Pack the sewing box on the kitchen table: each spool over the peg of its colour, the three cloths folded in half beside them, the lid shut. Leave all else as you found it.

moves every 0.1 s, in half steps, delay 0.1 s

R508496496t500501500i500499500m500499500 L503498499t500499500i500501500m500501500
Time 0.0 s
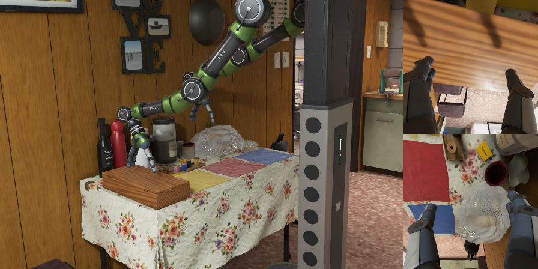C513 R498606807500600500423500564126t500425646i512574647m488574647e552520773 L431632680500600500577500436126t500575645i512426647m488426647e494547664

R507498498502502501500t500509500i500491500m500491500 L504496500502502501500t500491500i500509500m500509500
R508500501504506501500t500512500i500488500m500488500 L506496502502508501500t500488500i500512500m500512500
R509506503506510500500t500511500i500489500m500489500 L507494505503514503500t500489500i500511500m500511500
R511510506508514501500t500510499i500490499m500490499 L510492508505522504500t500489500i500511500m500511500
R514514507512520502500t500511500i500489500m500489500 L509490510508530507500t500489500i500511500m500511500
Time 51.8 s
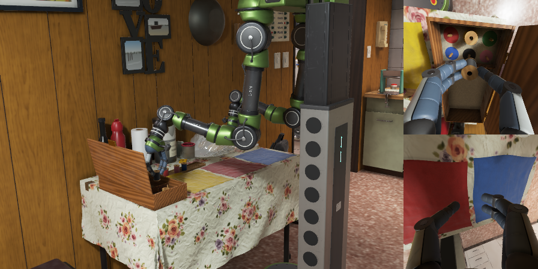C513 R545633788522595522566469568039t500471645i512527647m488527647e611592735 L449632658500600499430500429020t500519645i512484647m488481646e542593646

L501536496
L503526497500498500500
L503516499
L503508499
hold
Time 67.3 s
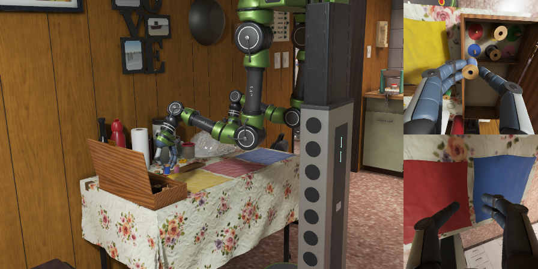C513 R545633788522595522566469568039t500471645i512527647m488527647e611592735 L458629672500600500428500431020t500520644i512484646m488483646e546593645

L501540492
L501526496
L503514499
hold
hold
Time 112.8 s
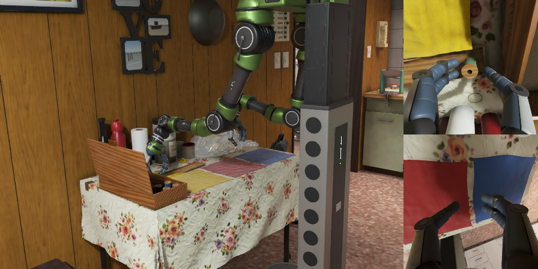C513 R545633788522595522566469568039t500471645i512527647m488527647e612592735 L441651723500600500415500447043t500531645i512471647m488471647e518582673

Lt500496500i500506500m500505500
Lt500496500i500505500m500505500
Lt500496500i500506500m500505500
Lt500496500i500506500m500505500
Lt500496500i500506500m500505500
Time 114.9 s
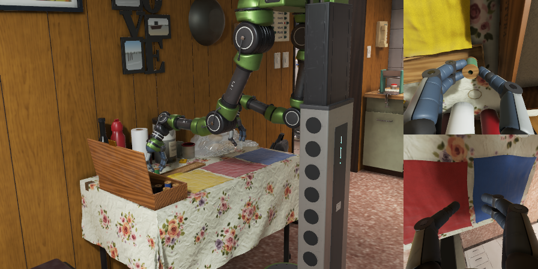C513 R545633788522595522566469568039t500471645i512527647m488527647e612592735 L441645723500600500415500447020t500520645i512484646m488483646e519583673

L507404469499490502500
L513420437500478500500
L518444406500466500500
L522464384498458499500
L523474376498456499500
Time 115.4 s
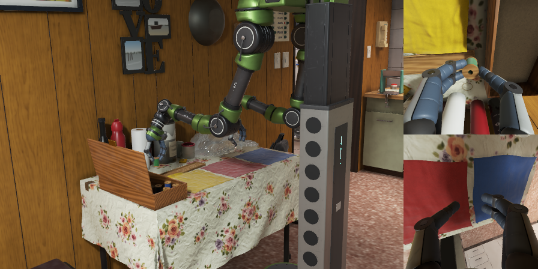C513 R545633788522595522566469568039t500471645i512527647m488527647e612592735 L443631713499600500422500437020t500520645i512484646m488483646e521585668

L522482372498456499500
L520486371500456500500
L516492370500456500500
L515496369500458500500
L512498370498458499500
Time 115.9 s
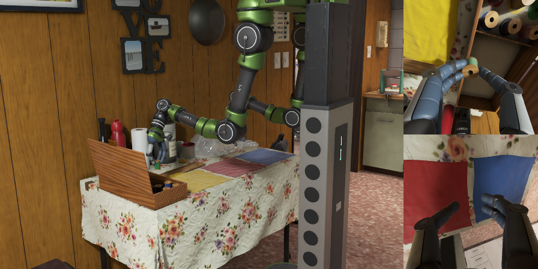C513 R545633788522595522566469568039t500471645i512527647m488527647e611592735 L447628685499600500447500415020t500520645i512484646m488483646e529590656

L510498369498458499500
L510498369498458499500
L511500367500458500500
L511500367500458500500
L511500372498460499500
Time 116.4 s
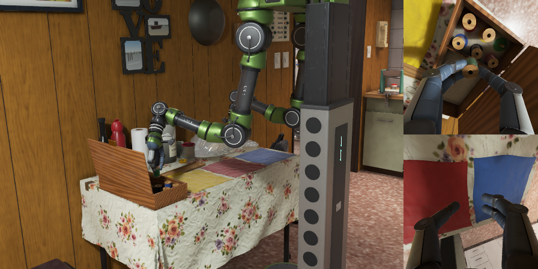C513 R545633788522595522566469568039t500471645i512527647m488527647e611592735 L449628662500600500470500405020t500520645i512484646m488483646e533591650

L509506390497460501500
L505514412497462501500
L504522437498466499500
L503526458500470500500
L501528475500474500500
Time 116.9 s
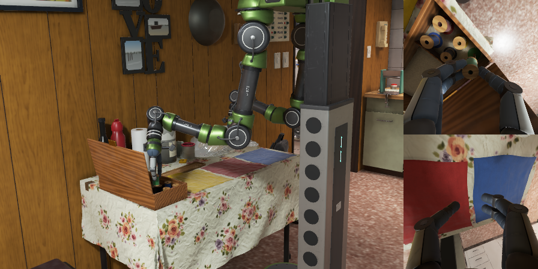C513 R545633788522595522566469568039t500471645i512527647m488527647e611592735 L450631643500600500496500400020t500520645i512484646m488483646e534592646

L501528485499478502500
L501524492498482499500
L501520496500488500500
L501512498500492500500
hold
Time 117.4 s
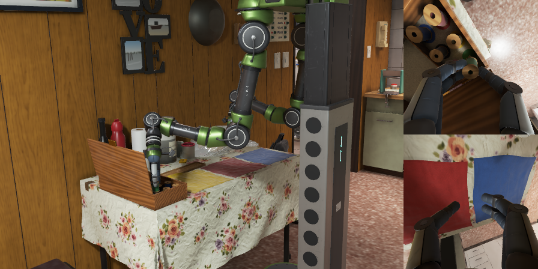C513 R545633788522595522566469568039t500471645i512527647m488527647e611592735 L450636641500600500509500400020t500520645i512484646m488483646e533591646

hold
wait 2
L502500501
L503504503
L502506505
L504508506
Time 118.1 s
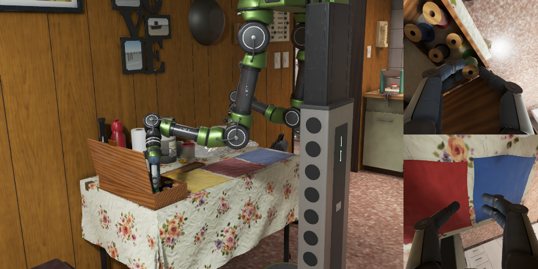C513 R545633788522595522566469568039t500471645i512527647m488527647e611592735 L450637641500600500510500401020t500520645i512484646m488483646e533591646

L503508503
L504508501
L502508501
L502510501
L502510501
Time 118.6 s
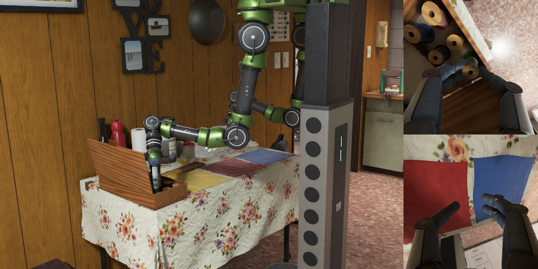C513 R545633788522595522566469568039t500471645i512527647m488527647e611592735 L450639641500600500510500401020t500520645i512484646m488483646e533591646

L502512501
L503512499
L503512499
L503510499
hold
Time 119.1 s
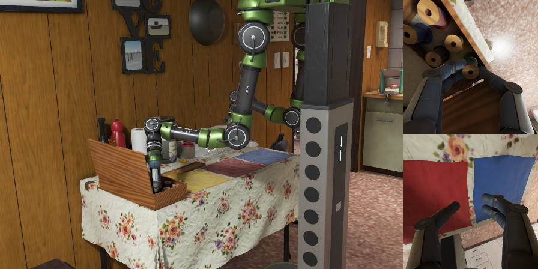C513 R545633788522595522566469568039t500471645i512527647m488527647e611592735 L450642641500600500510500401020t500520645i512484646m488483646e533591646

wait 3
Lt500496499i500504499m500504499
Lt500501500i500501500m500501500
Lt500501500i500498500m500498500
Lt500502500i500497500m500497500
Lt500503500i500496500m500496500
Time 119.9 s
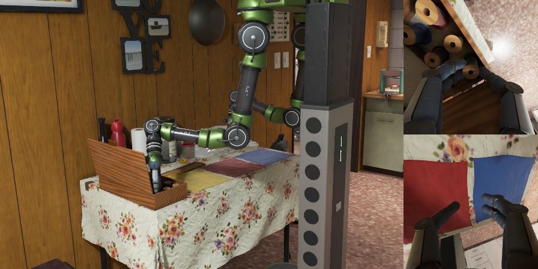C513 R545633788522595522566469568039t500471645i512527647m488527647e611592735 L450642641500600500510500401023t500522645i512483647m488482647e534591646

hold
hold
Lt500502500
hold
Lt500502500
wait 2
R503500497t500498500i500502500m500502500 L502484501500504500500
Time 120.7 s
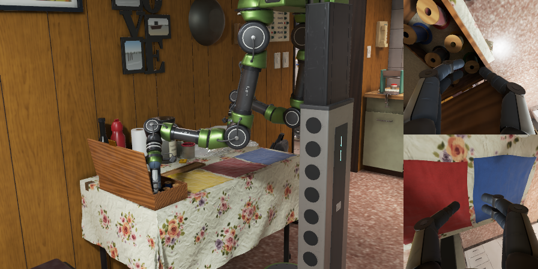C513 R545633788522595522566469568039t500471645i512527647m488527647e611592735 L450642642500600500510500401028t500525645i512480647m488479647e534591646

R503500493 L504468506502508501500
R504500489499500502500i500502500m500502500 L506448517504512501500i500497500m500498500
R506500485 L508438535507514505500t500498501
R507502481497500503500 L514446567514506514500t500499501
R506504477497500503500 L520462597521496523500
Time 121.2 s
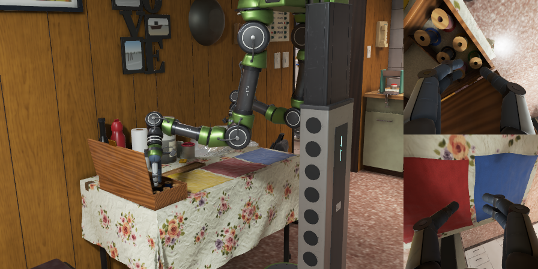C513 R546633786521595522566470568043t500469645i512529647m488529647e613592734 L450634646497600503504503400031t500525645i512477647m488477647e535592646

R508504473496500505500 L526478619528486528500
R509504471496502505500 L527488627532480529500
R509504471 L529496622532472523500
R509504471497502503500 L530502614532466518500
R507504470497500503500 L532506604532462512500
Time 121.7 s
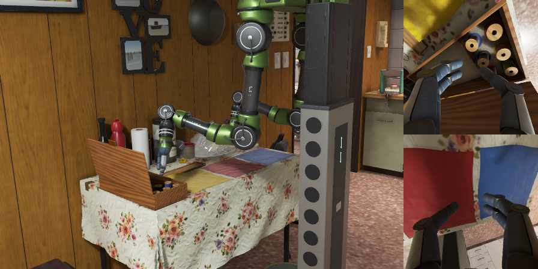C513 R547634780519596519568473568043t500469645i512530647m488530647e616593731 L455631670478596520515523404031t500525646i512477647m488477647e543593646

R506502472496500505500 L532506597531462507500
R506502472496500505500 L534508594533460504500
R509504471496500505500 L532508591531460503500
R509504471497500503500 L532508591531460503500
R509504471497500503500 L532508591531460503500
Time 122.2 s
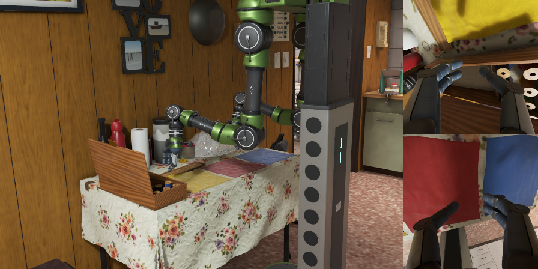C513 R548635775516597517568477569043t500469645i512530647m488530647e620593728 L460633690467589531538543418031t500525646i512477647m488477647e546593646

R509504471497500503500 L534508592531460503500
R509504471496502505500 L534510592532460501500
R508504473496502505500 L538508589527458497500
R508504473 L541508586522458491500
R509504471497500503500 L545506581518458485500
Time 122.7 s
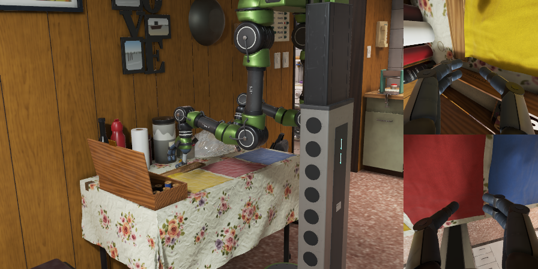C513 R549636770514598515569480569043t500469645i512530647m488530647e623593726 L466634706457583536556556439031t500525646i512477647m488477647e548593645

R507504470497500503500 L548506578516458480500
R507504470494500504500 L551506575513458475500
R507504470 L551504575512458474500
R509502471496500505500 L550506572512458474500
R508502473 L550506572512458474500
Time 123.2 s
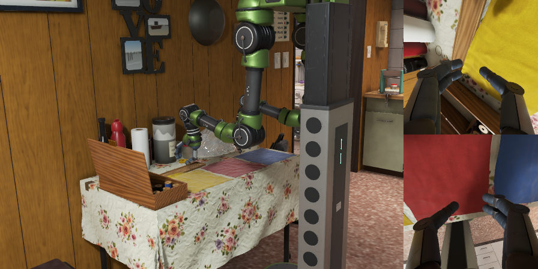C513 R550637764512599512570484570043t500469645i512530647m488530647e628592723 L476636723459586531579550466031t500525646i512477647m488477647e544592650

R509504471496500505500 L550506572512458474500
R507504470 L550504572512458474500
R507504470496502505500 L550504572512458474500
R507504470497502503500 L550506572512458474500
R509504471497502503500 L554506573510458474500
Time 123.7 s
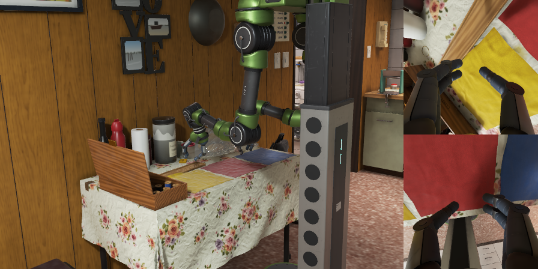C513 R552638758509599509571487570043t500469645i512530647m488530647e632592721 L485637738465590527593537495031t500525646i512477647m488477647e541592656

R509504471497500503500 L558506575505458474500
R509504471496500505500 L562504574501456475500
R506504472496500505500 L565504573496456475500
R506506472496500505500 L568504574495458475500
R506508472494500504500 L568504574495458475500
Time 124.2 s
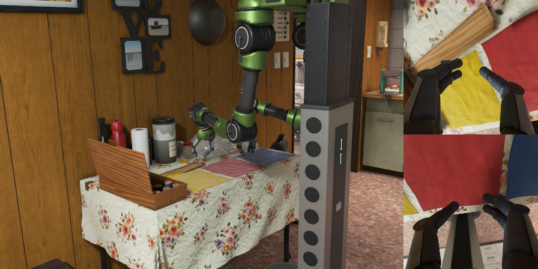C513 R553639754507600507571490570043t500469645i512530647m488530647e636591719 L496639751473594519595523521031t500525646i512477647m488477647e539590662

R505510474494500504500 L568504574495458475500
R503512475494502504500 L569504573495458475500
R500516477496502505500 L569506573495458475500
R499520478495502507500 L567506572495458475500
R500520483495500507500 L563508566494460476500
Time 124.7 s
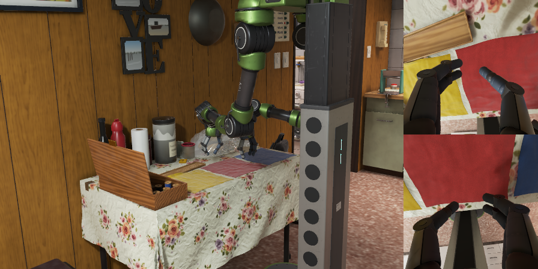C513 R553642748504600503572495569043t500469645i512530647m488530647e640590718 L510640767487599508587508549031t500525646i512477647m488477647e536587675

R499518487496500505500 L557512560493464478500
R498516489496500505500 L546516549494470483500
R497514490 L538520542495474485500
R498512493497500503500 L527520531495480490500
R498508495 L521518523496486492500
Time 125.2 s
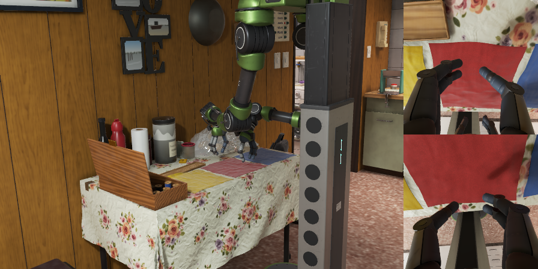C513 R553645747501600501572499569043t500469645i512530647m488530647e641590717 L519643777497600502576501565031t500525646i512477647m488477647e536583682

L512510513498492495500
R501502496
hold
hold
hold
hold
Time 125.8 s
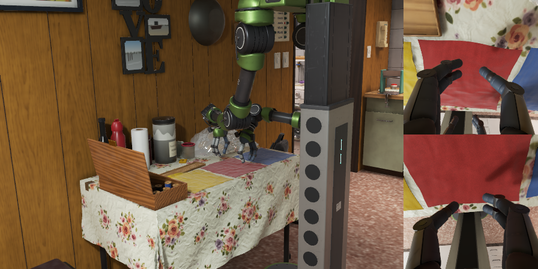C513 R553646746500600500572500569043t500469645i512530647m488530647e641590717 L521645779500600500572500569031t500525646i512477647m488477647e536582685

hold
hold
L499500497
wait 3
R501500498
R501510498e498512499 L501508498e499510502
R501526498e498528499 L501524498e499526502
R501544498e498544499 L501542498e499542502
R501552498e498552499 L501552498e499552502
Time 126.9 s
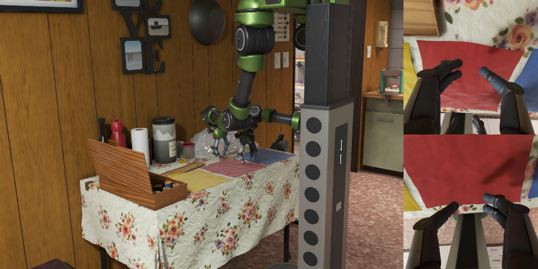C513 R553649746500600500572500569043t500469645i512530647m488530647e641593717 L521649779500600500572500569031t500525646i512477647m488477647e536585685

R500548500e498552499 L501548498e499552502
R501534498e500538500 L501534498e500538500
hold
R501506498
hold
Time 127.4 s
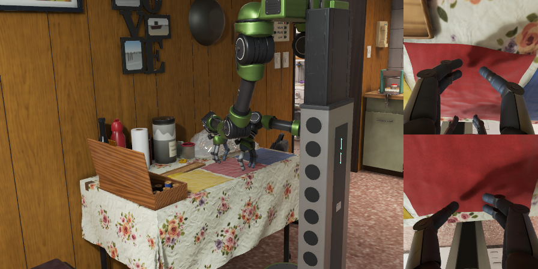C513 R553656746500600500572500569043t500469645i512530647m488530647e641600717 L521655779500600500572500569031t500525646i512477647m488477647e536592685

hold
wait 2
R499502497 L501502498t500505500i500494500m500495500
R499504497500502500500 L501504498500498500500t500506500i500493500m500493500
R499506497 L501508498t500506500
R499506497 L501508498
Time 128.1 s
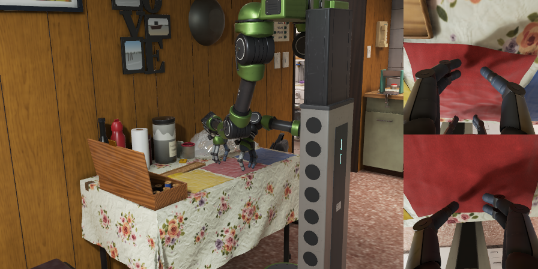C513 R552656746500600500572500569043t500469645i512530647m488530647e641600717 L521656779500600500572500569040t500529646i512472647m488472647e536592685

L501508498
R499504497 L501506498
hold
hold
hold
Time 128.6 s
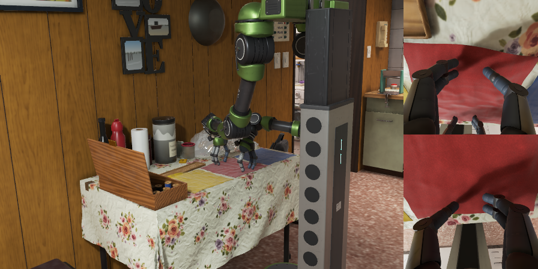C513 R552657746500600500573500569043t500469645i512530647m488530647e641600717 L521657779500600500572500569044t500531646i512470647m488470647e536592685

hold
R501500498 L501502498
R501504498 L501504498
R501506498 L501506498
R501506498 L501506498
R501506498 L501508498
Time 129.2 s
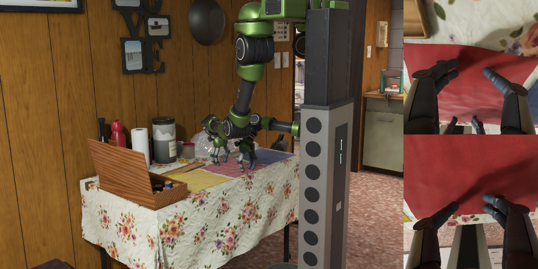C513 R552658746500600500573500569043t500469645i512530647m488530646e641600717 L521658779500600500572500570044t500531646i512470647m488470647e536592685

R501508498
L501506498
R501506498 Lm500501500
L501504498
hold
Rm500500501
Rt500499501
Li500501500
Ri500500501
Rt500498500
R503506499
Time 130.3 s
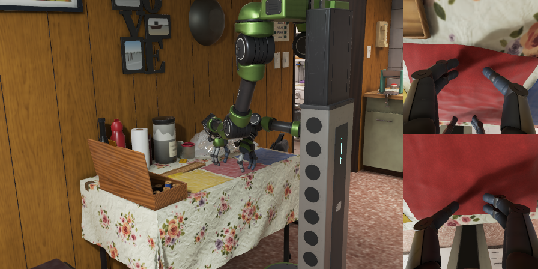C513 R552658746500600500573500569043t500469645i512529647m488529647e641600717 L521658779500600500572500570044t500531646i512470647m488470647e536592686

Rt500504500i500496500m500496500 Lt500496500i500505500m500505500
Ri500495500m500495500 Lt500495500
R501504498t500505500i500495500m500495500 Lt500495500
Rt500505500i500494500m500495500 Lt500495500i500505500m500505500
Rt500506500i500494500m500495500 Lt500495500i500505500m500505500
Ri500494500m500495500 Lt500495500i500505500m500505500
Rt500506500i500494500m500495500 L501506496t500494500i500505500m500505500
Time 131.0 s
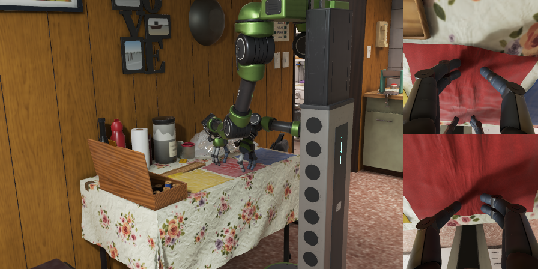C513 R552658746500600500573500569034t500474646i512525647m488525647e641600717 L521658779500600500572500570034t500525646i512475647m488474647e536592686

Rt500506500i500494500m500495500 Lt500494500i500505500m500505500
Rt500506500i500494500m500495500 L501504496t500494500i500505500m500505500
Rt500506500i500494500m500494500 Lt500494500i500506500m500505500
Rt500506500i500494500m500494500 Lt500494500i500506500m500506500
Rt500506500i500493500m500494500 L501506496t500494500i500506500m500506500
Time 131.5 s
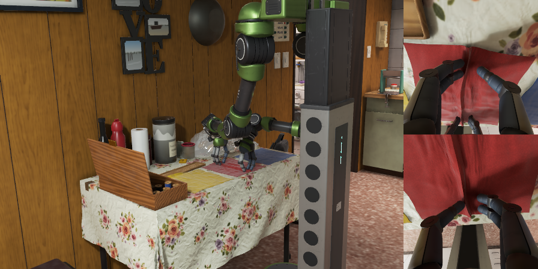C513 R552658746500600500573500569021t500481646i512519647m488519647e641600717 L521658779500600501572499570022t500519646i512481647m488480647e536592686

Rt500506499i500493499m500494499 Lt500493500i500506500m500506500
R503504497t500507499i500493499m500494499 L500506496t500499500i500506500m500506500
Rt500506499i500493499m500494499 L500506496497500501500t500500499i500506500m500506500
Rt500505500m500495500 Li500506500m500506500
R501504498t500505500i500495500m500496500 Li500506499m500506499
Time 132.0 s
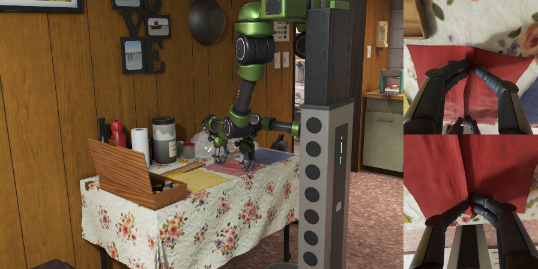C513 R552658746500600500573500569005t500489645i512511647m488511646e641600717 L521658779500600500572500570012t500517646i512489647m488488647e536592686

Rt500505500i500495500m500496500 L501504496i500506500m500506500
R503506499t500505500i500495500m500495500 Li500506500m500506500
Rt500500499i500494500 Li500506500m500505500
R504506500i500494500m500495500 Li500506499m500506499
Rt500500499i500493499m500494499 Li500506499m500507499
